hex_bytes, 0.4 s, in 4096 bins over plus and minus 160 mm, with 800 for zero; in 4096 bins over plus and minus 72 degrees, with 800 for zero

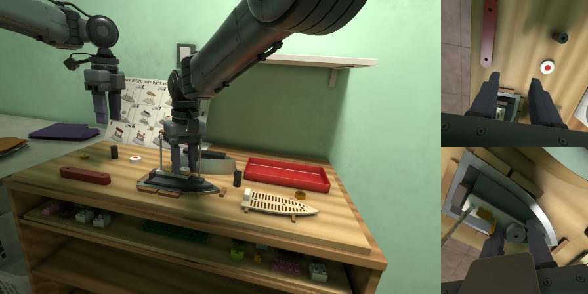R -79 248 561, 0 100 0, 86 0 51, 35. L -294 141 622, 0 100 0, 24 0 97, 42. Base. Camera 321, 2 31 95, 100 -7 0

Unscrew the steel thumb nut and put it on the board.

7F97ED7FF7FF802340FFF8008008008008008008DE800800800
